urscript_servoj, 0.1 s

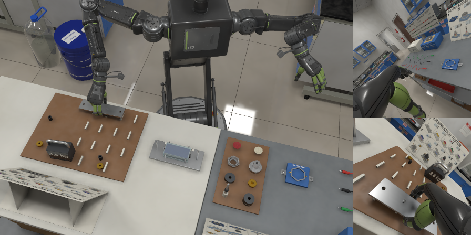R joints 73 122 -100 131 48 -38 53, 261 -499 50, 0 0 -100, 92 -38 0, 51, tips 15 12 125, 24 79 125, 7 79 126, -10 42 56, -22 41 51. L joints 13 84 15 133 55 -95 63, 399 419 271, 22 13 -97, -83 -49 -26, 96, tips 15 12 123, 21 -106 124, 4 -106 125, -13 -107 122, -28 -104 102. Torso joints 421. Base. Camera 1328 -296 1510, -55 8 -83, 13 99 2
servoj([1.2786, 2.1307, -1.7518, 2.2822, 0.8456, -0.6561, 0.9303]) # right
rq_move(118) # right
set_thumb([0.015, 0.012, 0.125]) # right
set_index([0.024, 0.079, 0.125]) # right
set_middle([0.007, 0.079, 0.126]) # right
set_ring([-0.010, 0.042, 0.056]) # right
set_little([-0.022, 0.041, 0.051]) # right
servoj([0.2197, 1.4688, 0.2685, 2.3255, 0.9661, -1.6634, 1.1042]) # left
rq_move(0) # left
set_thumb([0.015, 0.012, 0.123]) # left
set_index([0.021, -0.106, 0.124]) # left
set_middle([0.004, -0.106, 0.125]) # left
set_ring([-0.013, -0.107, 0.122]) # left
set_little([-0.028, -0.104, 0.102]) # left
set_torso([0.421])
set_base([0.000, 0.000, 0.0000])

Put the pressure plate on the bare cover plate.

servoj([1.2550, 2.1505, -1.6866, 2.2970, 0.9113, -0.6738, 0.8940]) # right
rq_move(158) # right
set_thumb([0.019, 0.056, 0.111]) # right
set_index([0.021, 0.055, 0.120]) # right
set_middle([0.006, 0.056, 0.118]) # right
set_little([-0.021, 0.041, 0.051]) # right
servoj([0.2177, 1.4620, 0.2729, 2.3257, 0.9625, -1.6670, 1.0997]) # left
set_base([0.000, 0.000, 0.0002])
